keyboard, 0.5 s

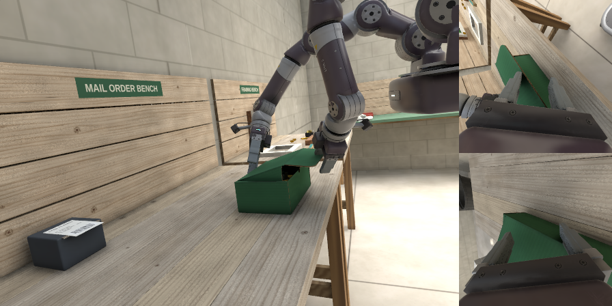R 49 190 937, -33 79 -52, -1 54 84, 94. L 250 183 845, -8 70 71, -5 71 -70, 55. Base. Camera 301, -2 15 99, 99 13 0

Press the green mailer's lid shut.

L> a38 r20 w20 l1
